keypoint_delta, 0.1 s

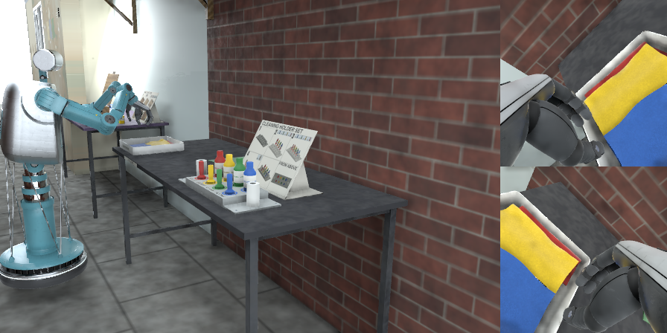R -630 349 2708, -1 100 0, 87 1 50, 33, tips 15 23 125, 21 71 125, 4 71 125. L -728 349 2881, 0 100 0, -87 -1 -49, 33, tips 15 -23 124, 21 -71 125, 4 -71 125. Base. Camera 532, 0 22 98, 100 0 0

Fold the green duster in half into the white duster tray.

R525490504498500498506500502t500500500i500500500m500500500 L526491504496500498504500502t500500500i500500500m500500500 B500500500
